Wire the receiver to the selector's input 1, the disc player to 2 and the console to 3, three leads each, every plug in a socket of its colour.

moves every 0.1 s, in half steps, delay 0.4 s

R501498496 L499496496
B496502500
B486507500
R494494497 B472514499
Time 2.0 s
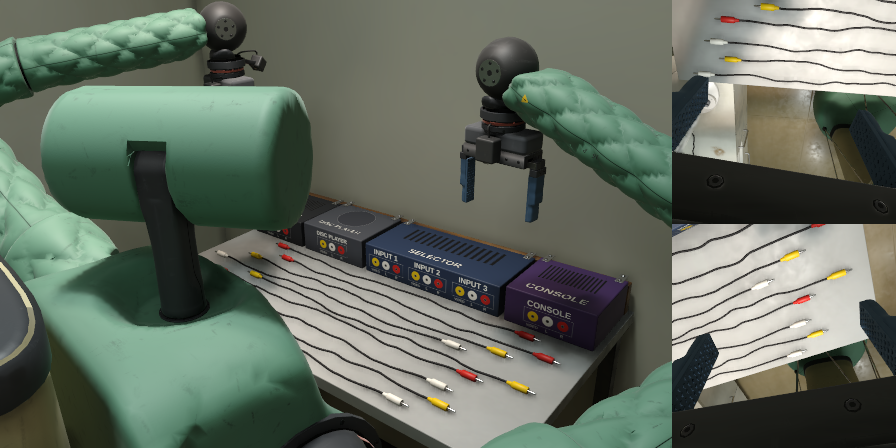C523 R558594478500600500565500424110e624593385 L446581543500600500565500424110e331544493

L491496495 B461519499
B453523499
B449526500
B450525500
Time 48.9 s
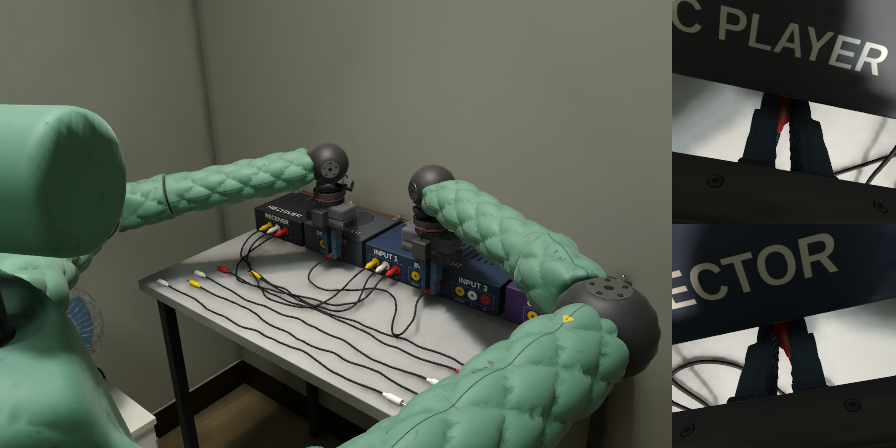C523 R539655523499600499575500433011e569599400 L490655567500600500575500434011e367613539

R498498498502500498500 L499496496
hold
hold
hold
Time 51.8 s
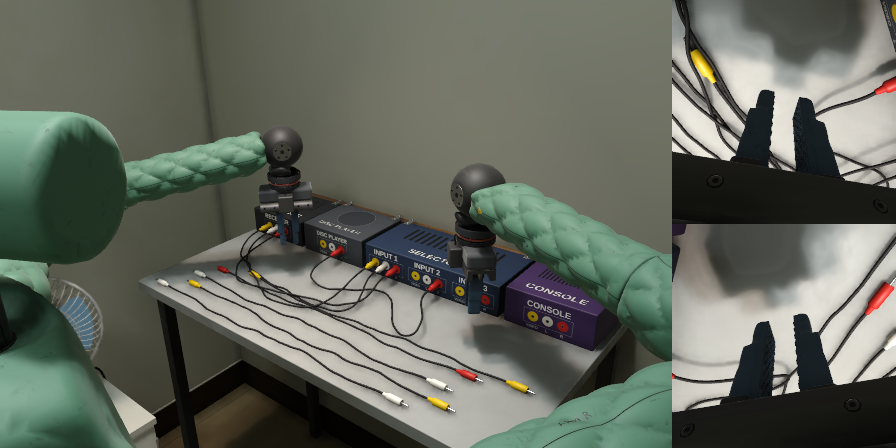C523 R552643483500600500496500400017e590592364 L465643560500600500599500512017e344608534

R527510433500538502500 L459510491500462500500e471492488
R527512437500538502500 L461512493500464500500
R524514441500538500500 L465516493500466500500
R521518446500538500500 L471522494500464500500
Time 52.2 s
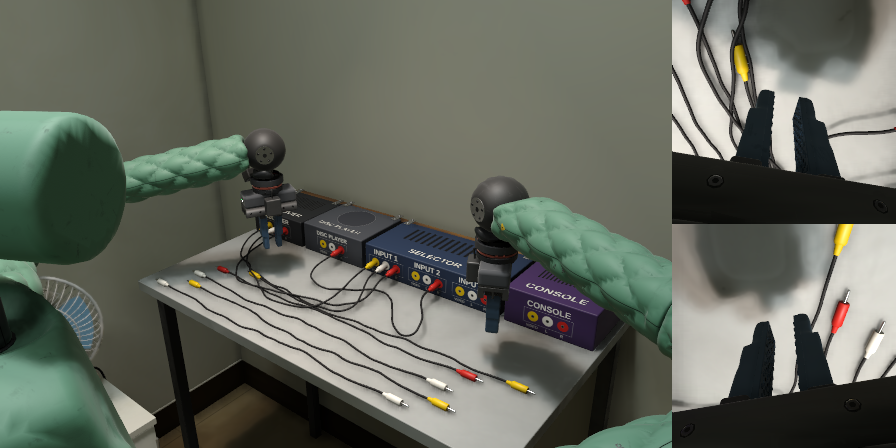C523 R558644469500600500467500406017e595593350 L456644559499600500592501539017e335607531

R518520458500530500500 L478522495500470500500
R511522475498520500500e504508488 L488516496500482500500
R504518486498512500500 L496510497500490500500e508502503
R501506494500504500500 L498502498
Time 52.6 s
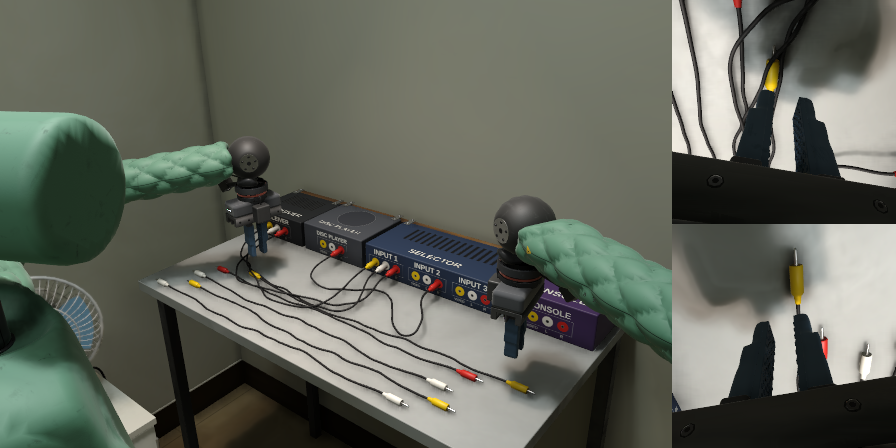C523 R563648456500600501442500419017e598595336 L448648558499600500578500562017e327605527

hold
hold
hold
hold
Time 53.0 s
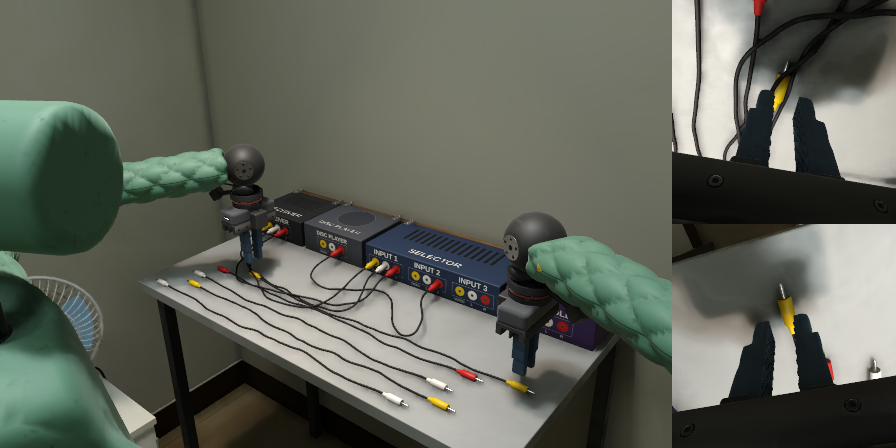C523 R565652452500600500431500427017e599596330 L446652557499600500569501572017e324604526

R494518499500498500500
R490538499500494500500
R492544499e498520514
R498532498
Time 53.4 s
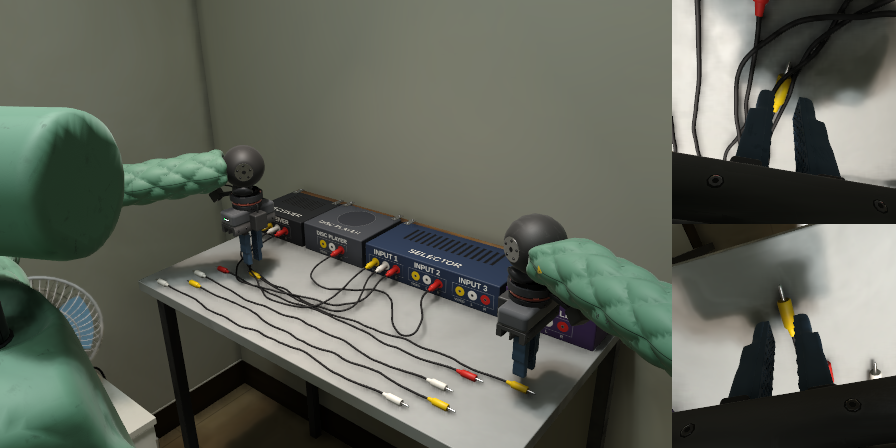C523 R565652452500600500431500427017e599597330 L445652557499600500570500572017e324605526

R498516498
hold
hold
hold
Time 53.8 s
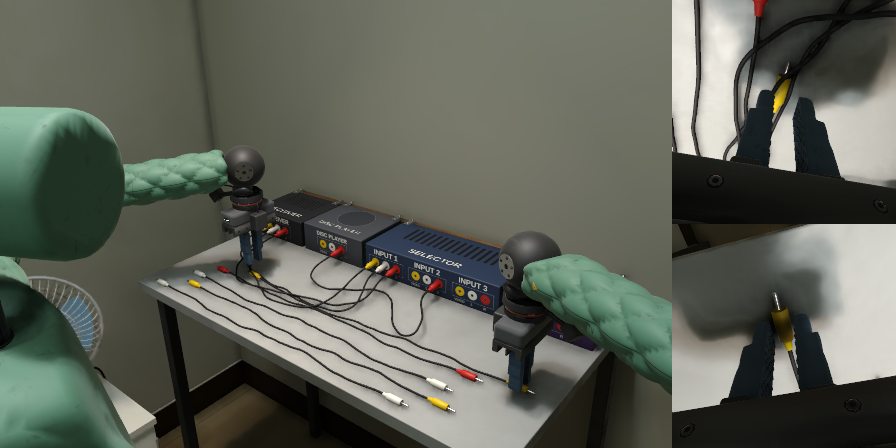C523 R564659452500600500433500425017e599600331 L446652558499600500570501572017e324605526

R500498498500500500483
hold
hold
hold
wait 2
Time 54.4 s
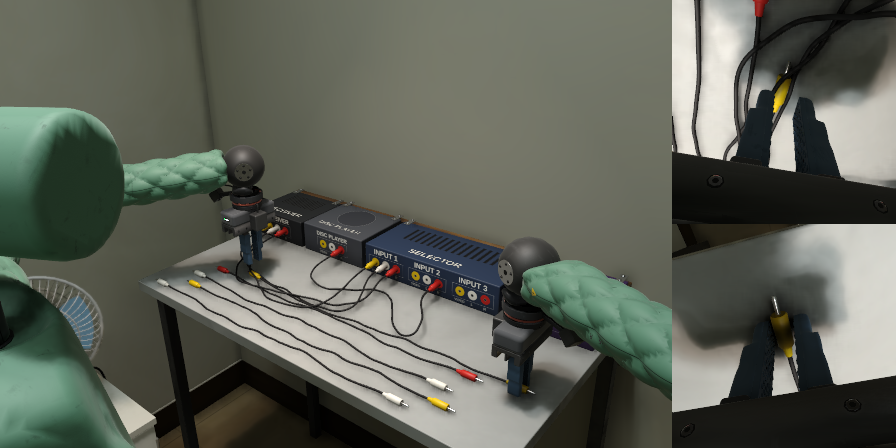C523 R564661452500600500433500425017e599600331 L446652558499600500570501572017e324605526

R500490498
R500478498
R501474496500496500500 L503494496
R505480493500490500500 L505492493500502500500
R510486489502484500500 L510490489500504500500
R514488486502480500500 L514488486500506500500
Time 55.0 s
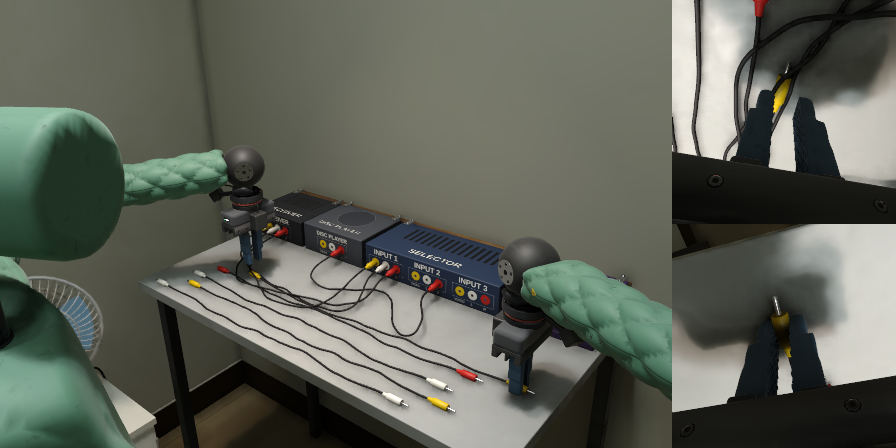C523 R564661452500600500433500425011e599600331 L446652558499600500570501572017e324605526

R518490482500478500500 L518492482500508498500
R518492482500478500500 L518498482500506498500
R516494484500482500500 L514504484500504500500
R512496485500488500500 L510506487502504500500
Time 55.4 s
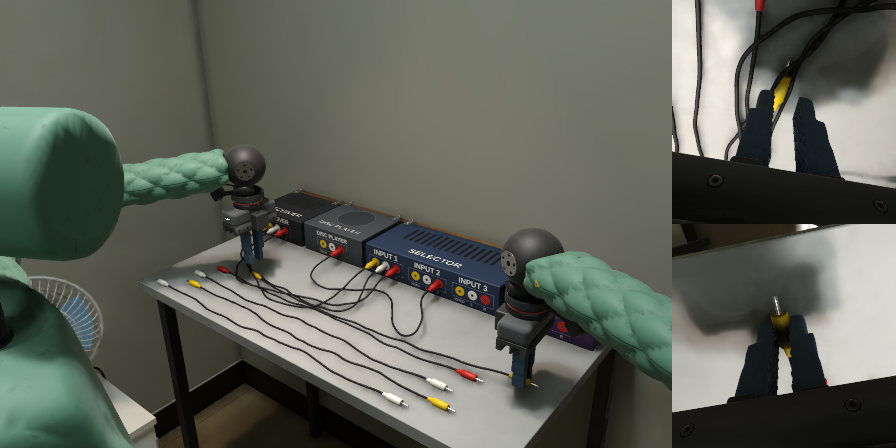C523 R565657451500600500439500421011e599599329 L447651557499600500571501571017e324605526

R510498489500494500500 L507504491
hold
R501496496
hold
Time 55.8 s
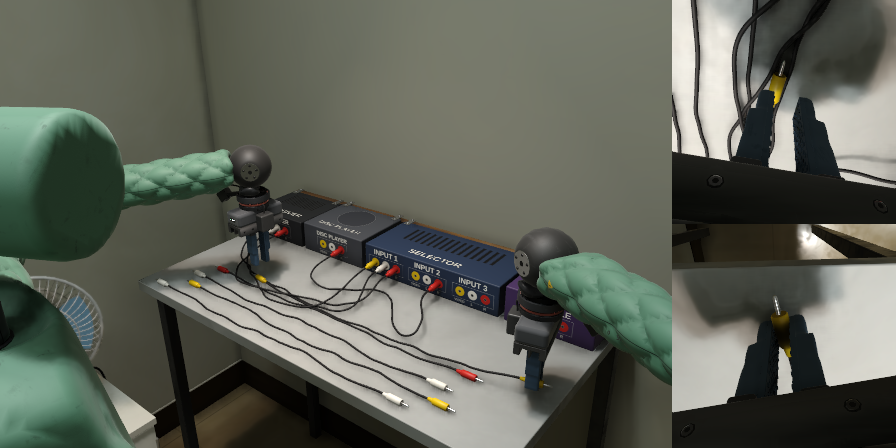C523 R569656448500600500451500413011e600599325 L450651553500600500574500568017e327606527

hold
L498514486498508500500
L497532477498516500500
L498538484
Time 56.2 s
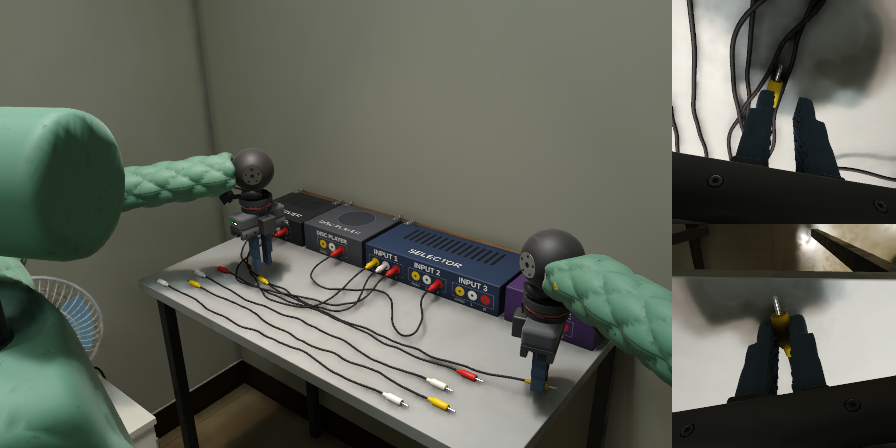C523 R570656447499600500454500411011e600599324 L451652553500600501575500567017e327606528

L499530494
L498516498
hold
hold
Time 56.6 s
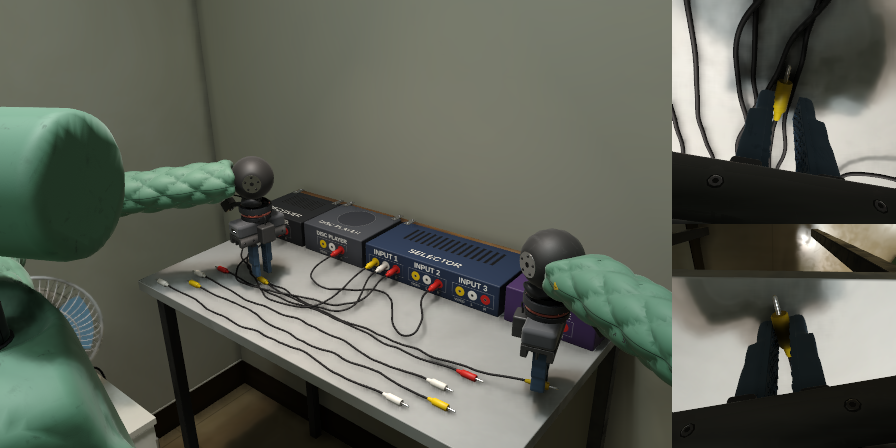C523 R570656447499600500454500411011e600599324 L451657550500600500579500561017e327607527

L500500498
hold
hold
hold
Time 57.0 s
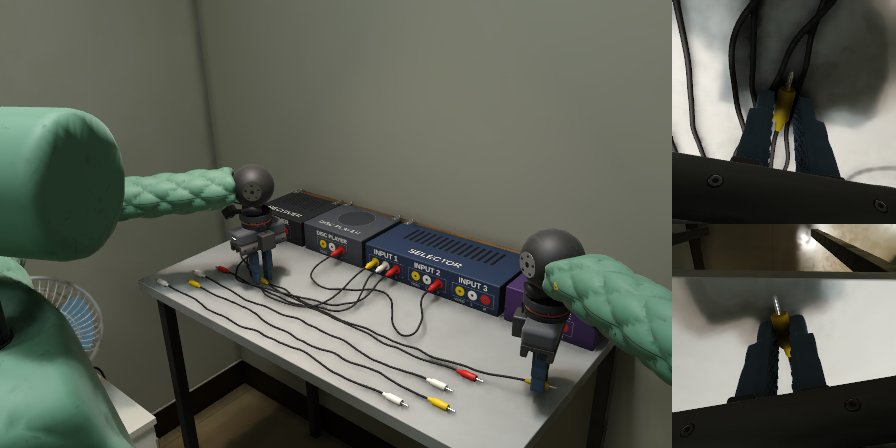C523 R570656447499600500454500411011e600599324 L451660550500600499579500561017e326607527

hold
hold
L498498498500500500483
hold
